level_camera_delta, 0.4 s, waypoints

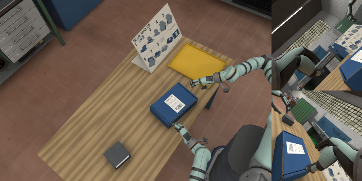R 248 1223 682, -44 90 2, -90 -44 5, 60, tips 13 3 104, 18 75 106, 3 76 105. L 100 1244 445, -54 57 62, 38 82 -43, 22, tips 13 -22 104, 17 -56 105, 3 -57 105. Base. Camera 1423, -9 87 48, 99 10 0

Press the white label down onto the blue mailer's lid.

R514496507500502498499t500500500i500500500m500500500 L500500500500500500501t500501500i500500500m500500500 B500500500
